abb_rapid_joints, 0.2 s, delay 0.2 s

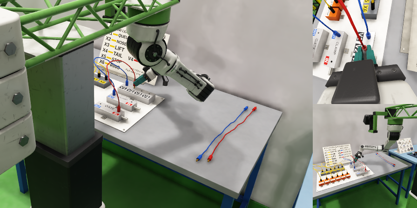R joints 33 51 -90 99 88 -66 -51, 752 288 931, -27 68 -69, 94 33 -4, 14. Torso joints 549. Base. Camera -638 -563 1813, 75 39 -53, 50 -86 8
MoveAbsJ [33.1,50.6,-89.8,98.7,87.5,-65.5,-51.3], vmax, fine, tool0;
g_MoveTo 14.5;
Set_torso [549.2];
Set_base [0.0,0.0,0.0];

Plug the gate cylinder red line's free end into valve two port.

MoveAbsJ [32.9,50.1,-89.9,97.7,87.3,-65.3,-52.2], vmax, fine, tool0;
g_MoveTo 0.0;
Set_base [0.0,-0.1,0.0];
